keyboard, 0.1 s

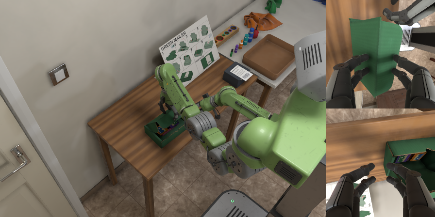R 177 1303 1009, -52 80 30, -70 -19 -69, 26, tips 18 -21 147, 18 21 147, -18 22 146, -18 -20 147. L 48 1237 937, 14 98 -14, 70 -20 -69, 54, tips 19 35 146, 18 -35 147, -18 -35 147, -18 35 146. Base. Camera 2182, 0 79 61, 100 0 0

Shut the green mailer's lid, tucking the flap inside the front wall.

R> a2 f2 w3 k4 q1 L> f1 i1 j1
